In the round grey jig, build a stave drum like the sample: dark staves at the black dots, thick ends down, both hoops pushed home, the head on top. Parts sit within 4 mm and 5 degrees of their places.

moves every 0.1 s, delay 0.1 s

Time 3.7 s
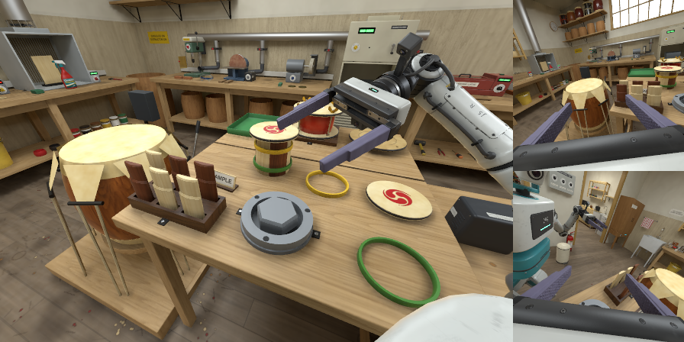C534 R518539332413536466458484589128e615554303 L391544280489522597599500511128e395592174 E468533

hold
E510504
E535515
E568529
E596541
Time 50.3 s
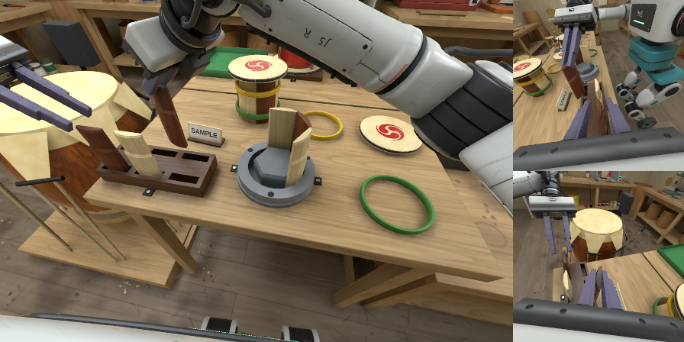C550 R449548346438564545558500581013e559532298 L414558331580558484481500402038e371534269 E506549

R520501501500518500500
R520500502499518500500
R520500501499519500500
R520500500500519500500
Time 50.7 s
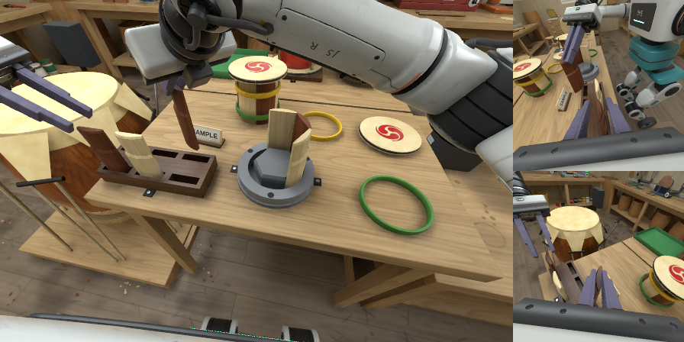C550 R458549347453564560579500561013e561529298 L414558331580558484481500402038e371533269 E506549

R519500500500519500500
R520500501500519500500
R520500501500518499500
R520500500500518499500
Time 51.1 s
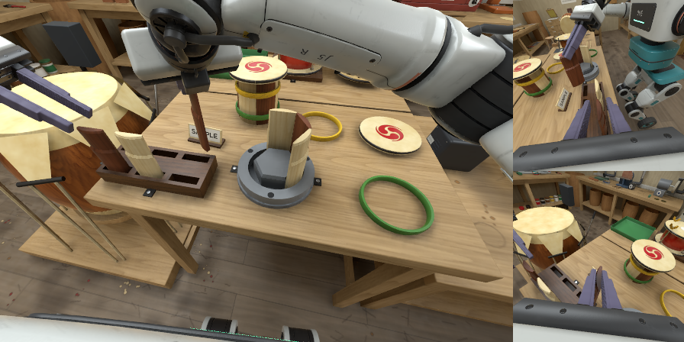C550 R467549347472564572593500536013e559525297 L414558331580558484481500402038e371533269 E506549

R521500500500519500500
R521500500500519500500
R521500500499519500500
R521500499499518500500e490485496
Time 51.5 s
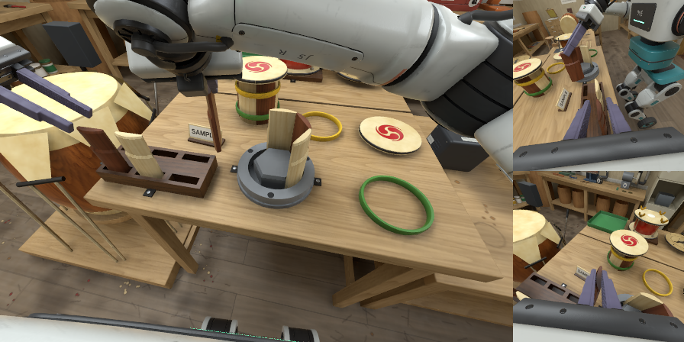C550 R476549347494564576600500508013e555522297 L414558331580558484481500402038e371533269 E506549

R521500499500518500500e492475493
R521500499500519500500e491474492
R520500499500519500500e489476491
R521500499500518500500e489477490
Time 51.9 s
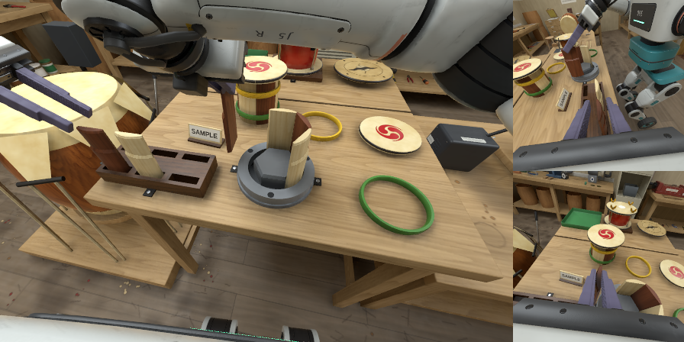C550 R486549347516564575598500479013e551514294 L414558331580558484481500402038e371533269 E506549

R521500498500518500500e489479490
R521500498500518500500e487481490
R521502498499518500500e486484490
R520506499499518500500e486487490
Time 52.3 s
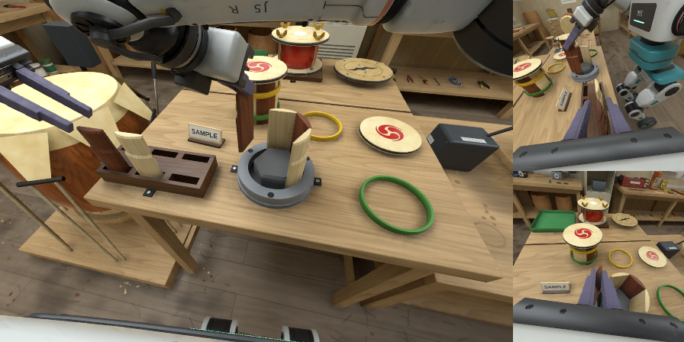C550 R495549346536564567588500452013e546504290 L414558331580558484481500402038e371533269 E506549

R517508499500515500500e488493494
R513509499500512500500e493504500
R507506499500507500500e497507503
hold
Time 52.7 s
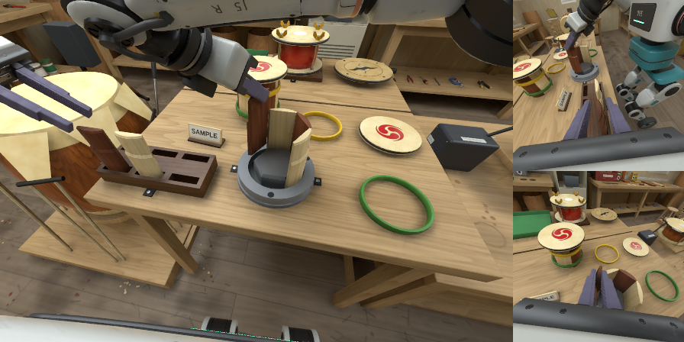C550 R502553346550565558576500435013e541501287 L414558331580558484481500402038e371533269 E506549

R500500500
hold
hold
R500503499
R500507497e500497498
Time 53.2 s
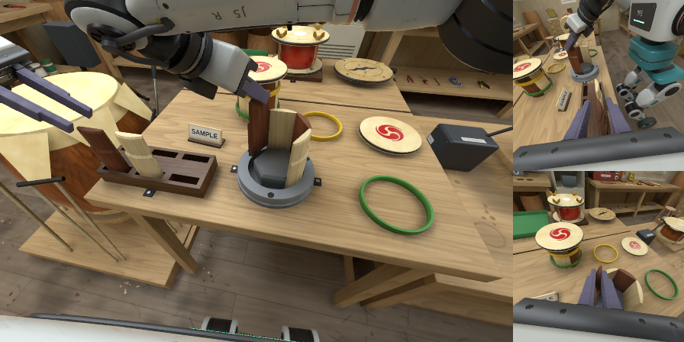C550 R502553346550564558575500434013e541503288 L414558331580558484481500402038e371533269 E506549

R501510498501499500500
R501510498
R502511499
R501512500e497501500
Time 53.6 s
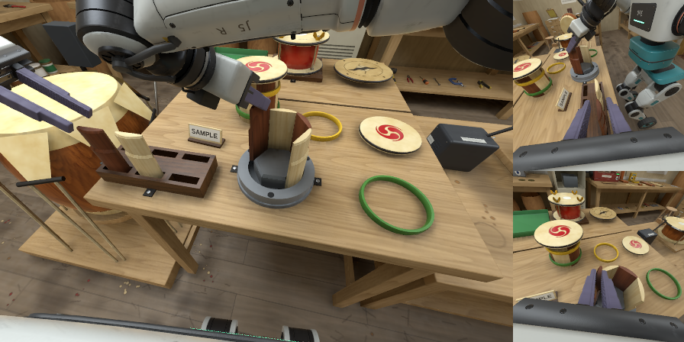C550 R503557345550564559576501435013e541502288 L414558331580558484481500402038e371533269 E506549

R500513500e496500499
R500512499e497503501
R500509499499500500500
R500505500
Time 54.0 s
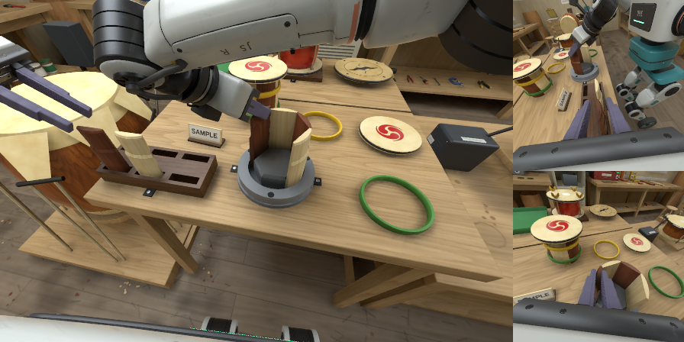C550 R503562345550564559576501435013e541503288 L414558331580558484481500402038e371533269 E506549

R500503500
hold
hold
R501501500500500500510
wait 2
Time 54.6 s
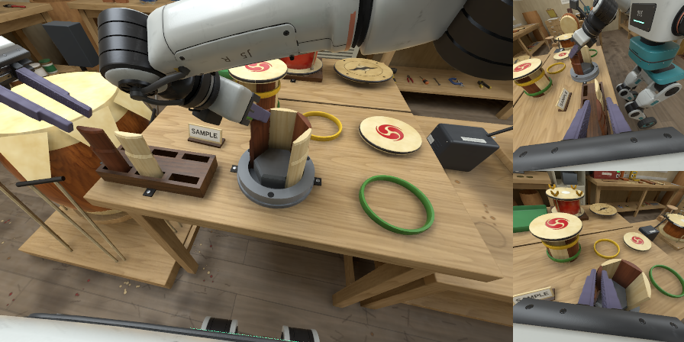C550 R503564345550564558576500435013e541504288 L414558331580558484481500402038e371533269 E506549

R500501500
hold
hold
hold
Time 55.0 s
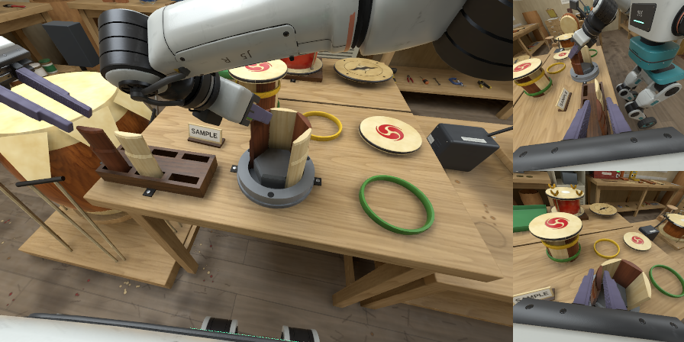C550 R503564345550564558576500435023e541504288 L414558331580558484481500402038e371533269 E506549

hold
hold
R500488500
R500477500500499500500
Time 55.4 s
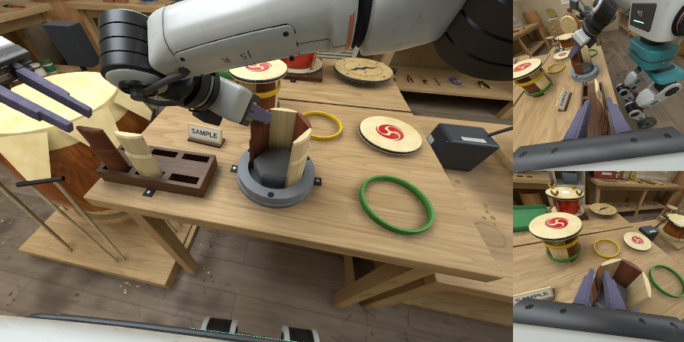C550 R503563345550564558576500435023e541504288 L414558331580558484481500402038e371533269 E506549

R497478501500494500500
R493484502499488500500
R491489502499484501500
R490493501499482501500
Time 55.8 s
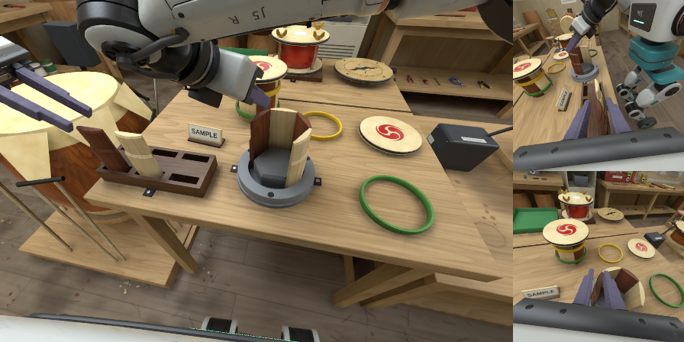C550 R501554345542565564583500445023e544499287 L414558331580558484481500402038e371533269 E506549

R490495501499482500500
R490496501499482500503
R490496501499482501500
R491497501499483501500
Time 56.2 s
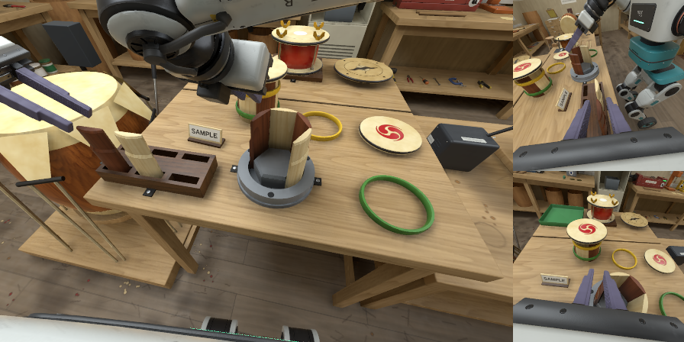C550 R496552345522566572596500470024e554496286 L414558331580558484481500402038e371533269 E506549

R490497501498483500500
R489497500498482500500
R490498500499482501500
R490498500499482501500
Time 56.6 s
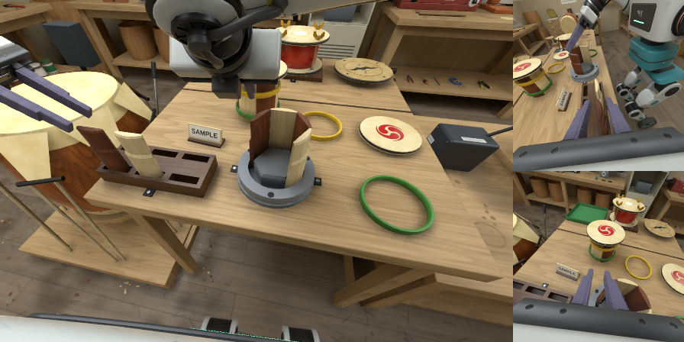C550 R492551345502568574600500497026e563496287 L414558331580558484481500402038e371533269 E506549

R489498499499482500500
R488498499499482499500
R487498498499482500500
R486499498499483500500
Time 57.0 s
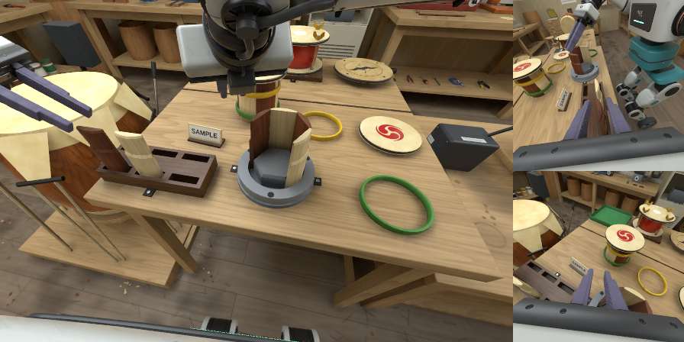C550 R487550345482569570597500525026e572499287 L414558331580558484481500402038e371533269 E506549

R486499498499483500500
R484499498500482500503
R482500497500482501500e508508502
R480500497500482501504
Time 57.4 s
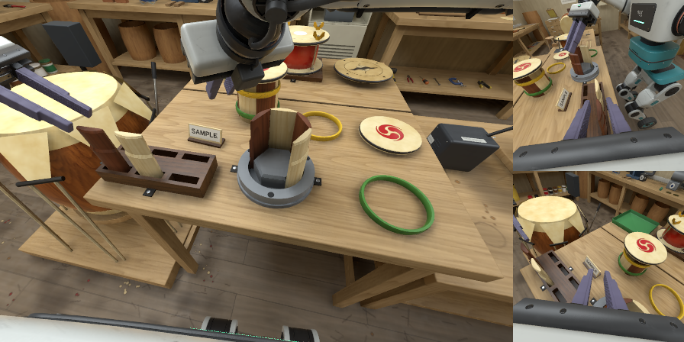C550 R480550344464569562586500550026e578503288 L414558331580558484481500402038e371533269 E506549

R476501496501482501500
R472503495501482502500
R465505493502483503500
R459506492503483503505
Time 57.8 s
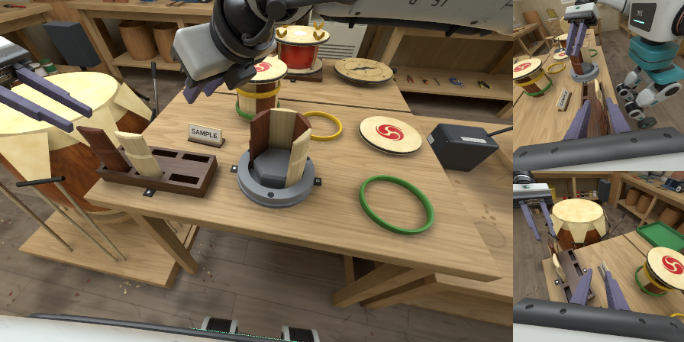C550 R468550342446568551569501572030e578508290 L414558331580558484481500402038e371533269 E506549

R458505490503482504500
R461505488502482504500
R467504485502483504500
R470503482502483504503
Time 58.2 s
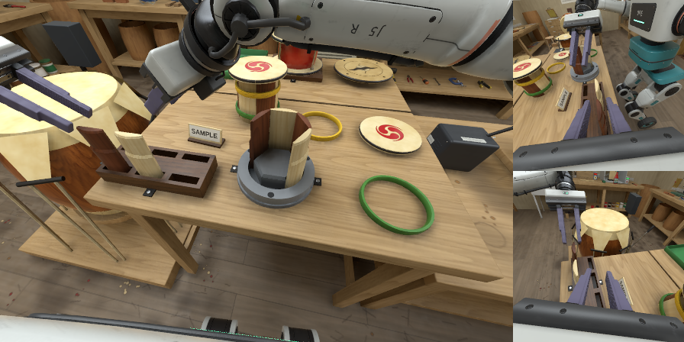C550 R450553337431563536547501588035e571516294 L414558331580558484481500402038e371533269 E506549

R474504481502483504500
R476506481502484503500
R479510486502487502500
R483513492501492501500
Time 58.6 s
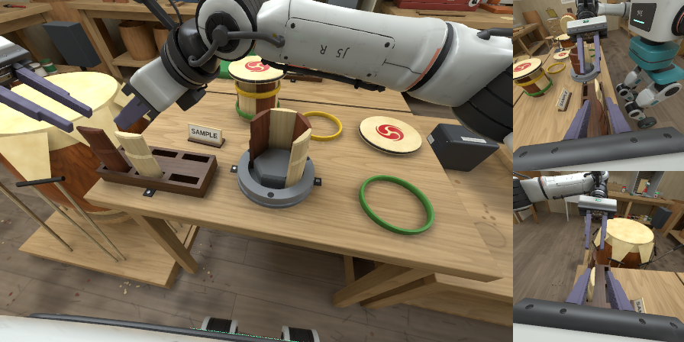C550 R439555329421558519524500597038e565525297 L414558331580558484481500402038e371533269 E506549

R490509496500496501500
R497503499
hold
hold
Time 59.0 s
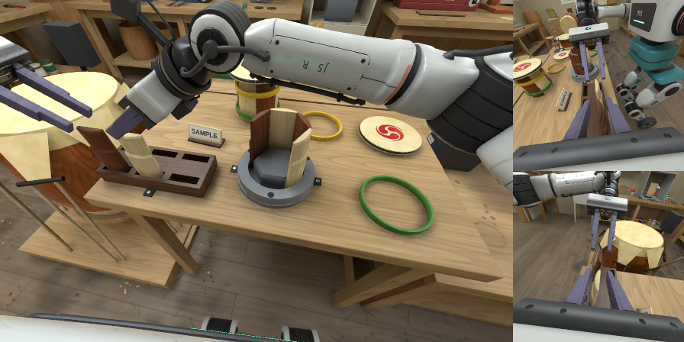C550 R435558327419557515519500598038e562529298 L414558331580558484481500402038e371533269 E506549

R497507501
R494513501500500500490
R493515500
R495513500500501500484
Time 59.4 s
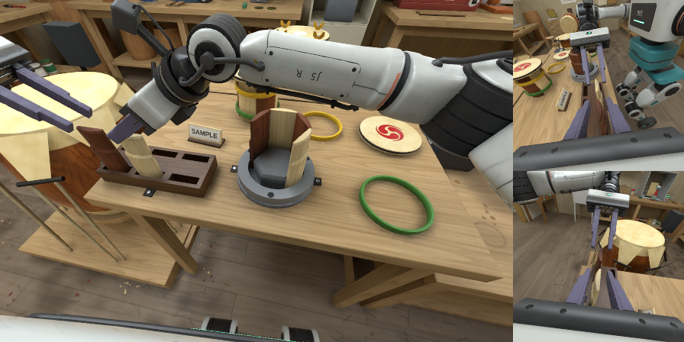C550 R433562327419557515519500598038e561531298 L414558331580558484481500402038e371533269 E506549

R497508501
R498504500
hold
hold
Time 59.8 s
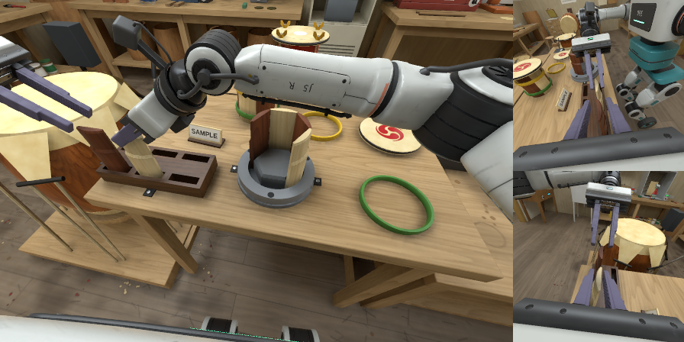C550 R432565328420557516520500598022e559532298 L414558331580558484481500402038e371533269 E506549

hold
R500499500500500500478
hold
hold
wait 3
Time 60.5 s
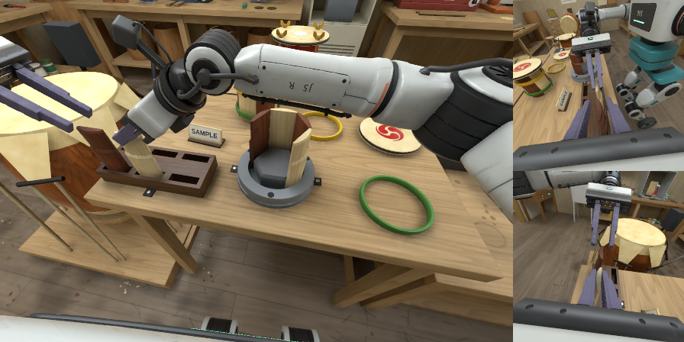C550 R432565328420557516520500598013e559532298 L414558331580558484481500402038e371533269 E506549

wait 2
R500493500
R500484500
R500475500
R502471500
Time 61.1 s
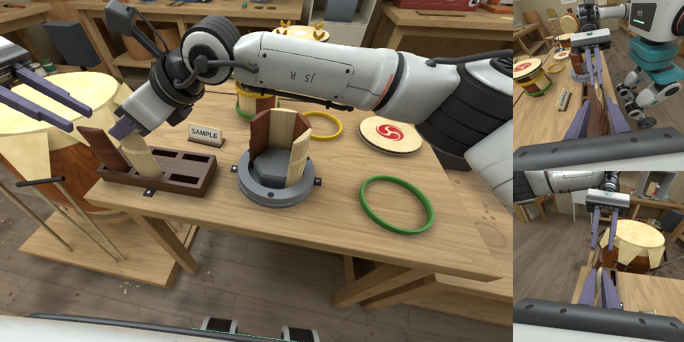C550 R432560328420557516520500598013e559531298 L414558331580558484481500402038e371533269 E506549

R512472501500505500500
R523477502500512500500e522469494
R531485502500515500500
R534494502500516500500
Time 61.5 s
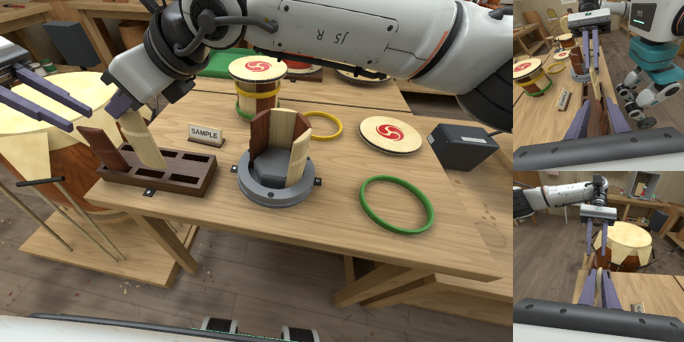C550 R439549328422557526531500595013e563521296 L414558331580558484481500402038e371533269 E506549

R535499502500517500500
R535501502500517500500
R535500502499517500500
R535500502499518500500
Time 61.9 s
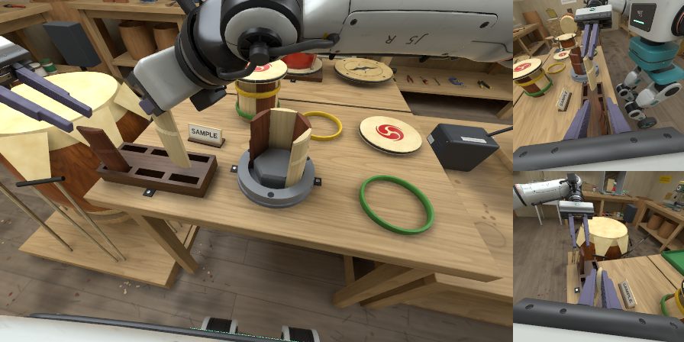C550 R455548329431557545554500584013e575512292 L414558331580558484481500402038e371533269 E506549

R535500502500518499500
R536501502500517499500
R536500502499517500500e511490492
R536500502499518500500e509489492
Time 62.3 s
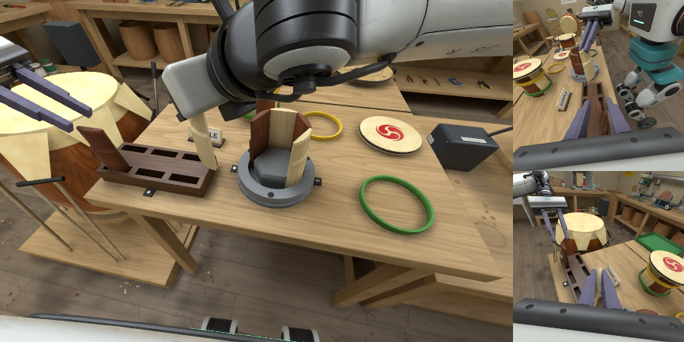C550 R471548330445557561575500567013e582508289 L414558331580558484481500402038e371533269 E506549

R537500502500518500500e508491493
R536501502500517500500e507493494
R532503502500515500500e505494495
R528507501499513499500
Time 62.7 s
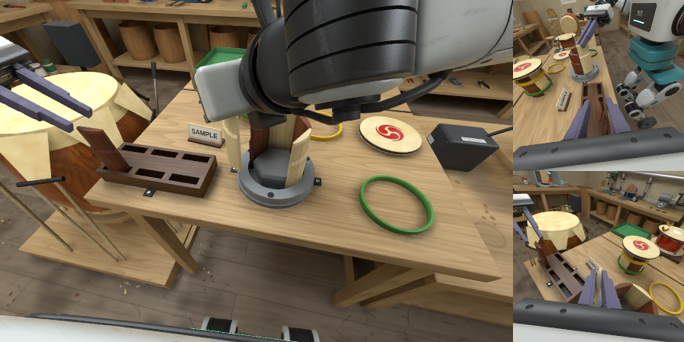C550 R487548331463557574589500545013e587505286 L414558331580558484481500402038e371533269 E506549

R521509501499510499500
R513509501500506500500
R506506500500503500500
R502502500
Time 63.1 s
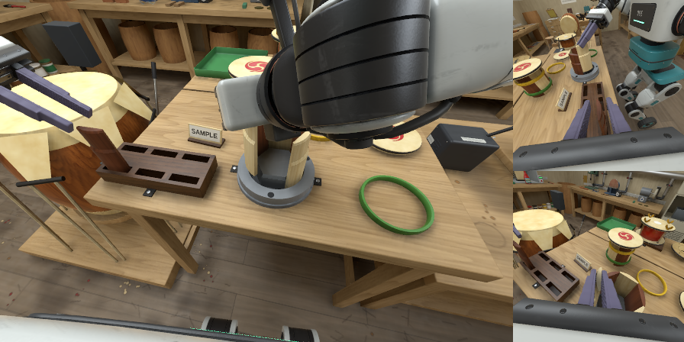C550 R495552331473557577594500533013e588504285 L414558331580558484481500402038e371533269 E506549

hold
hold
R501502500
R502503500
R503505501500500501500
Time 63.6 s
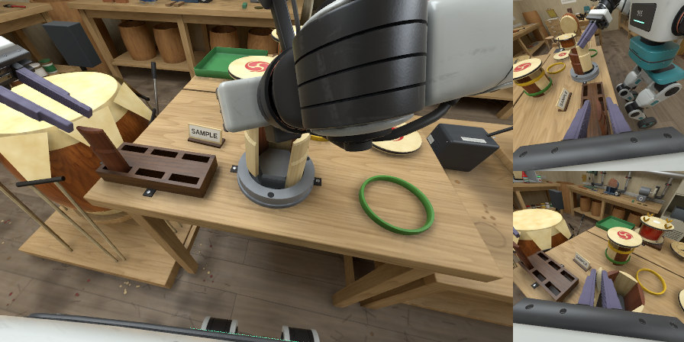C550 R496553331473558577595500533013e588505285 L414558331580558484481500402038e371533269 E506549

R503507501
R503508501
R502508500 L501501500
R501510500 L503507499
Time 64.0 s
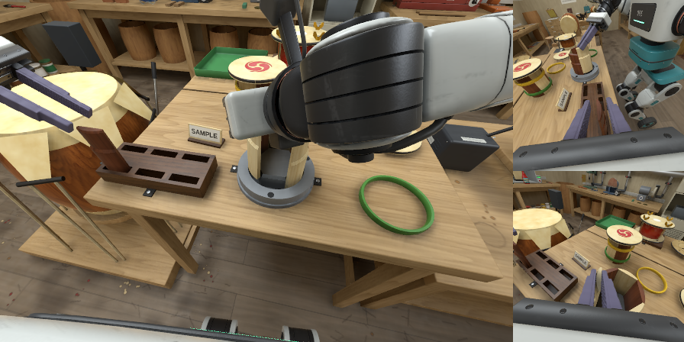C550 R497555332473557577595501533013e590507285 L414558331580558484481500402038e371533269 E506549

R500512500 L505513499500500499490
R500513500e497503502 L505515499
R501512500 L505513499500500500484
R501509500 L504508499
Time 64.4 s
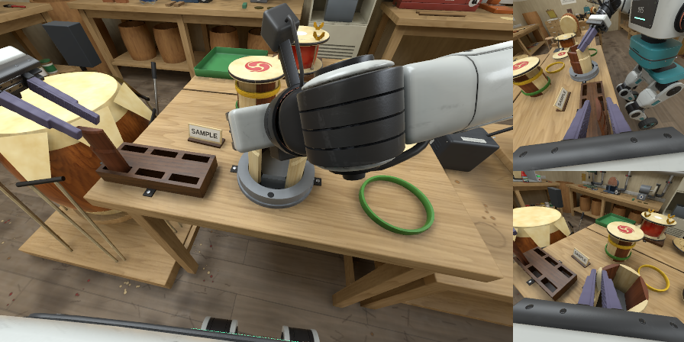C550 R497561332473557577595501532013e589509286 L416563331581557484481500402038e371535268 E506549

R500506500 L502504499
R500503500
hold
hold
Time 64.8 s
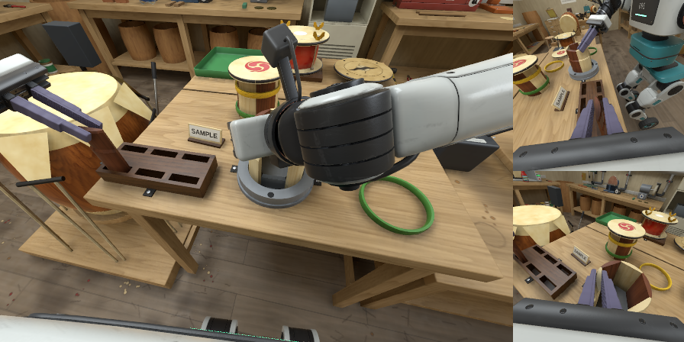C550 R497563332473557577595501533013e589510287 L417565331580557484481500402022e370536267 E506549

hold
hold
R500501500500500499510 L500500500500500500478
hold
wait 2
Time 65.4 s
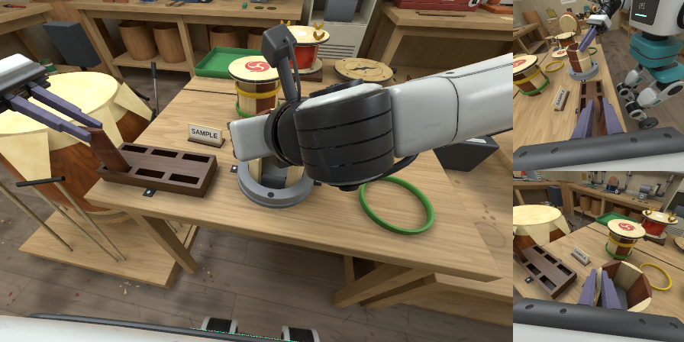C550 R497563332473557577595501533013e589510287 L417565331580557484481500402022e370536267 E506549

hold
hold
hold
hold
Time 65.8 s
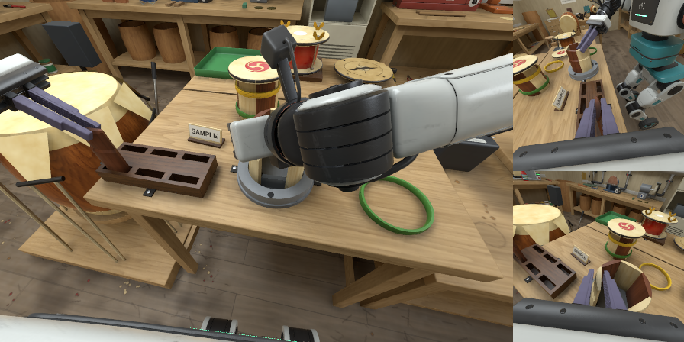C550 R497564332473557577595500533023e589510287 L417565331580557484481500402013e370536267 E506549

hold
R500488500 L500492500
R501476502 L500484500
R509471510499501501500 L500475500
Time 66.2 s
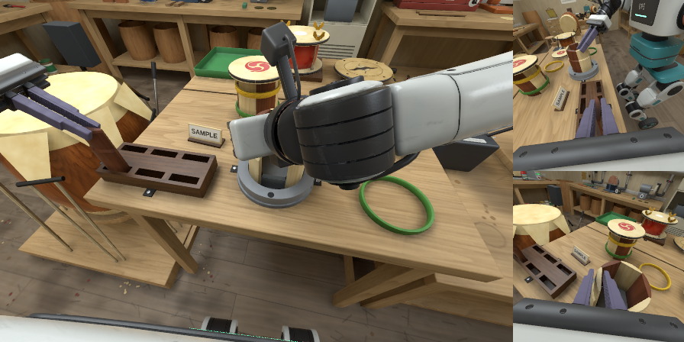C550 R497561332473557577595500533023e589509287 L417564331580557484481500402013e370535267 E506549

R518470519498501501503 L503470500
R526473527497500500500e525494483 L516471496
R532477530497500500506 L530476491
R540484524497502500500 L541485487500499500500
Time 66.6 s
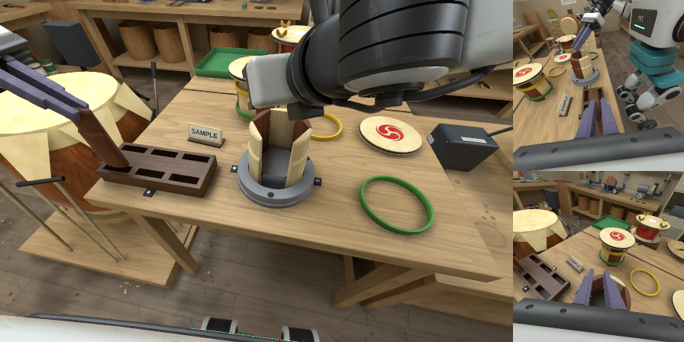C550 R504549339474559576595502532023e597506281 L420552330580558484481500402013e371533268 E506549

R547492514498502500503 L547495486
R550500502499502499500 L550499485499499499500e497499493
R550507492499503499500 L550500485499498499500e497498493
R550511485500504499500 L550500486500498499500
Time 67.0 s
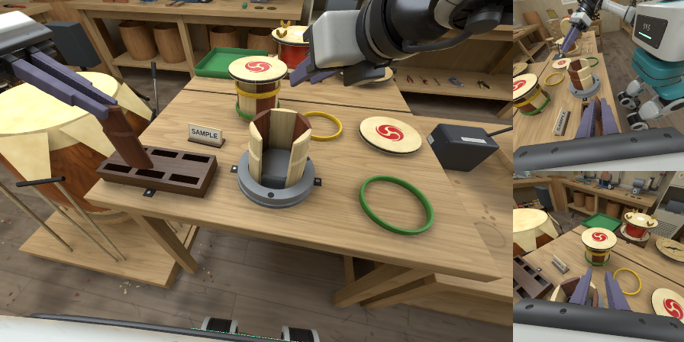C550 R524545346476562574596502529031e612510271 L440548324580558485482500402013e369532265 E506549

R549512483500505499504e532514463 L550500486
R550511484499505499500e528514461 L551501487500498500500
R551508485499506499500e524516461 L551501487
R550506487499507499500e520515462 L551500488500498499500
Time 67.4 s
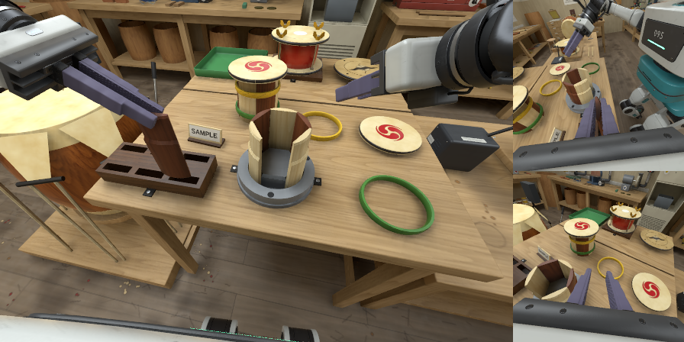C550 R547549339481563576597502523035e626517255 L463548318581558487485500401013e370531266 E506549

R547504489499507498503 L551500491
R539503491498506499500 L551500495
R530501494499504499500 L552500499500501500500
R517501498499503499500 L550500503500502500500e527490533
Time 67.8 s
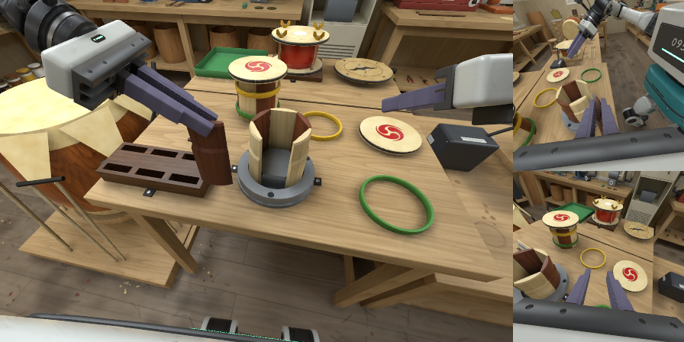C550 R567551334489564576599501514038e634523239 L486548314581558488486500401013e375529275 E506549

L547500505500502499500e528490530
R500499500500500500500 L537503505500502499500
L528507504500502500500
L519509504
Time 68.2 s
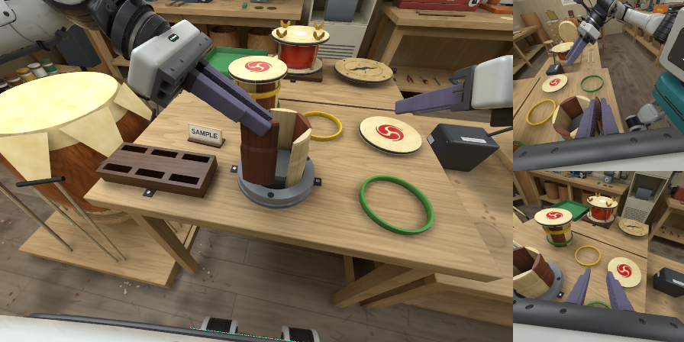C550 R571551334491564576599500511038e635525236 L506549315581557485482499402013e387526288 E506549

L512509504501501500500
L506506502
hold
hold
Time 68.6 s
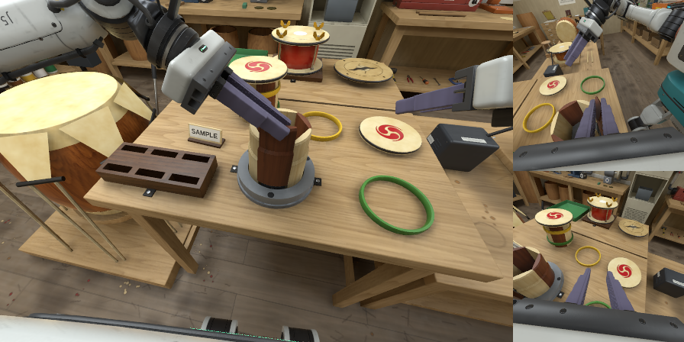C550 R571551334491564576599500512038e635525236 L512553316580558484480500402013e392527293 E506549

hold
L500501503
L500502505499499499500
L500505505
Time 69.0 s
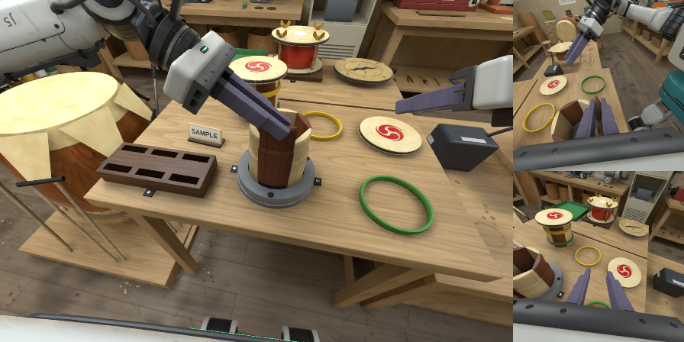C550 R571551334491564576599500512038e635525236 L512553317580558484481500402013e392527293 E506549

L500507504
L501508503
L501508502
L500510501
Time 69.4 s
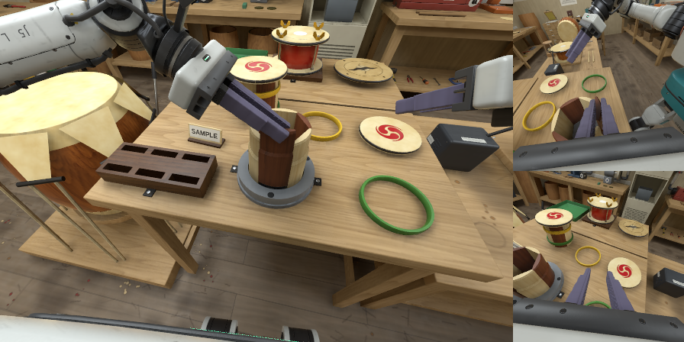C550 R571551334491564576599500512038e635525236 L512556318581557484481499402013e393529293 E506549

L500512500
L500512500
L500512501
L500509501
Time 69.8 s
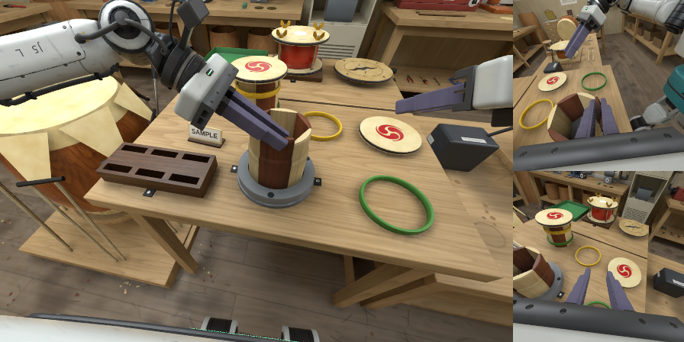C550 R571551334491564576599500512038e635525236 L512561319581557484481499402013e392531293 E506549

L500506501
hold
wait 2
L500500500500500500510
hold
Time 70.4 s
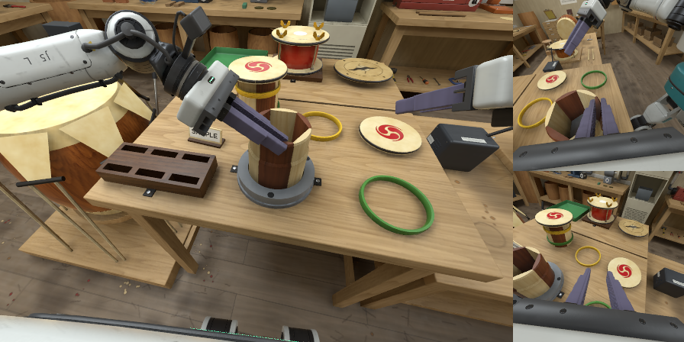C550 R571551334491564576599500512038e635525236 L512563319581557484481499402013e392532293 E506549

hold
hold
L500495500
L500484500
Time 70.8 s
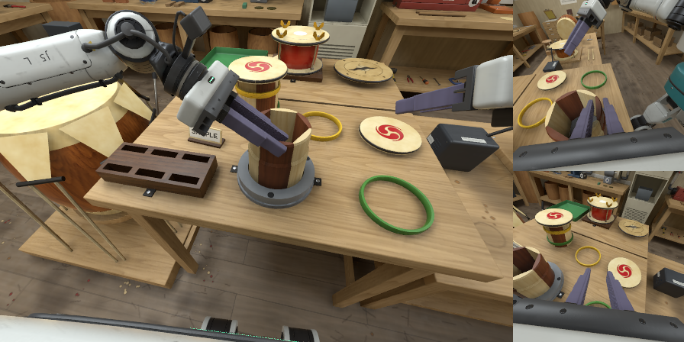C550 R571551334491564576599500512038e635525236 L512563319581557484481499402023e392532293 E506549

L500476500
L500472499e503484500
L500478499
R500500500 L500490500
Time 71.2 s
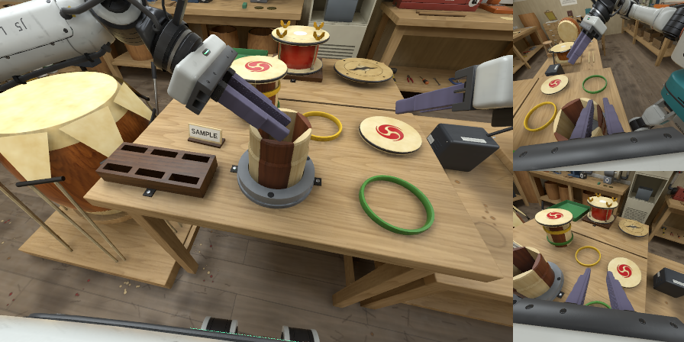C550 R571551334491564576599500512038e635525236 L512553319581557484481500402023e393528293 E506549

hold
hold
B500500495
B500500482
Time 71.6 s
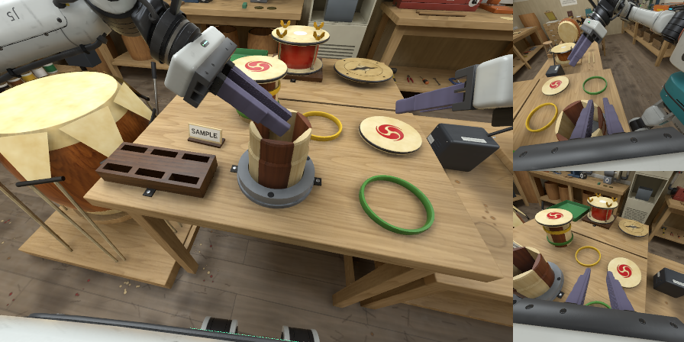C550 R571551334491564576599500512038e635525237 L512551319581557484481499402023e393526293 E506549

L501500500 B500500464
R502500499 B500500450
B500500444
B500500446
